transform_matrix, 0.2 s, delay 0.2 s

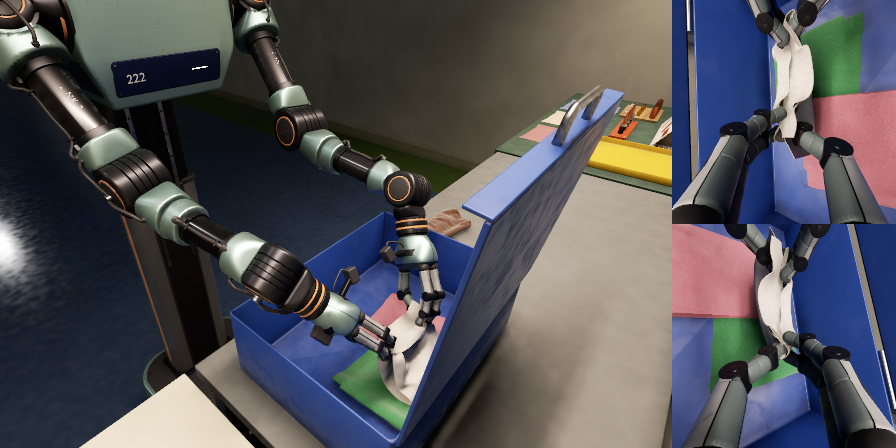R 695 -18 929, 51 50 -70, 83 -8 55, 0, tips 0 -4 146, 12 7 148, -12 5 147. L 706 89 930, 48 -40 -78, -83 8 -55, 0, tips 0 7 146, 12 -5 148, -12 -6 147. Base. Camera 936 -404 1458, -56 63 -54, 74 67 0
right matrix: -0.218 0.831 0.512 0.695 0.863 -0.080 0.498 -0.018 0.455 0.551 -0.700 0.929; gripper: 0.000; thumb: 0.000 -0.004 0.146; index: 0.012 0.007 0.148; middle: -0.012 0.005 0.147
left matrix: -0.288 -0.831 0.476 0.706 -0.911 0.084 -0.404 0.089 0.296 -0.550 -0.781 0.930; gripper: 0.000; thumb: 0.000 0.007 0.146; index: 0.012 -0.005 0.148; middle: -0.012 -0.006 0.147
base: 0.000 0.000 0.000

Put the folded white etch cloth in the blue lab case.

right matrix: -0.230 0.843 0.486 0.680 0.862 -0.056 0.504 -0.018 0.452 0.534 -0.714 0.920; thumb: 0.000 0.028 0.123; index: 0.012 -0.020 0.132; middle: -0.012 -0.020 0.133
left matrix: -0.254 -0.845 0.472 0.687 -0.919 0.058 -0.391 0.089 0.303 -0.532 -0.791 0.921; thumb: 0.000 -0.025 0.124; index: 0.012 0.022 0.132; middle: -0.012 0.019 0.132
